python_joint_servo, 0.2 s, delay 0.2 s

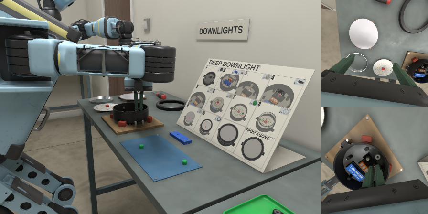R joints 117 28 -90 115 -93 90 -165, 426 -72 68, 0 1 -100, 95 -32 -1, 7. L joints 147 53 -105 112 -73 90 -123, 465 257 188, 0 0 -100, 0 -100 0, 110. Torso joints 362. Base. Camera 142 -955 335, 38 88 -28, 92 -39 1
right.servo_j([2.044, 0.482, -1.563, 2.001, -1.619, 1.563, -2.873])
right.gripper.move(0.007)
left.servo_j([2.563, 0.925, -1.830, 1.963, -1.273, 1.575, -2.138])
left.gripper.move(0.110)
torso.move(0.362)
base.move(0.000, 0.000, 0.000)

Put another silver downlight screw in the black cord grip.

right.servo_j([2.024, 0.479, -1.576, 1.996, -1.645, 1.551, -2.857])
right.gripper.move(0.000)
left.servo_j([2.562, 0.925, -1.831, 1.962, -1.273, 1.575, -2.139])
